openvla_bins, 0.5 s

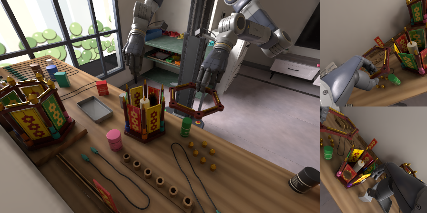R -96 -157 651, -6 80 60, -23 57 -79, 33, tips 14 23 124, 24 71 126, 7 71 125, -10 40 66, -21 39 60. L 156 -69 551, -12 85 52, 51 -40 77, 11, tips 15 -35 124, 24 -60 125, 6 -61 125, -10 -43 56, -22 -41 51. Base. Camera 1307, 4 -77 -64

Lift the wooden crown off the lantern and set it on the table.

180 163 111 120 162 157 89 128 128 128 128 128 128 128 128 128 128 128 128 128 128 128 215 157 99 129 133 131 0 127 131 129 128 126 128 128 127 129 128 128 128 128 128 128 128 128 128
